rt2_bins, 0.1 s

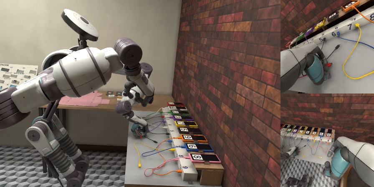R 450 -490 418, -34 49 -80, 90 -6 -42, 10, tips 24 37 133, 26 80 135, 9 55 93. L 513 -37 9, 4 1 -100, -93 -37 -4, 0, tips 24 -45 133, 27 -72 136, 9 -55 81. Base. Camera 435 -1366 707, 4 96 -28, 100 -2 6

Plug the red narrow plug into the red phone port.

0 128 128 128 128 128 128 233 128 128 128 128 128 128 128 128 128 128 130 138 128 128 128 255 128 128 128 128 128 128 128 127 127 128 128 128
